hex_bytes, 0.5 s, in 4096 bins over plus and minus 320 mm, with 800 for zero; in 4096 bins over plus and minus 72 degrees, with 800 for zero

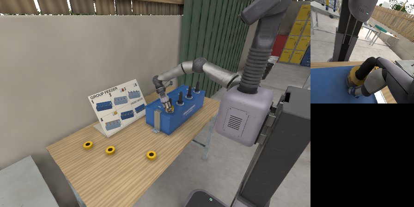R 95 536 865, 37 93 3, 6 0 -100, 59, tips 13 4 104, 20 75 106, 5 75 105, -8 34 55. Base. Camera 713, 0 50 86, 100 0 0

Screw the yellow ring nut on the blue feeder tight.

805805800A5D7FB22F46B800800800800800800800800800800800800800800800
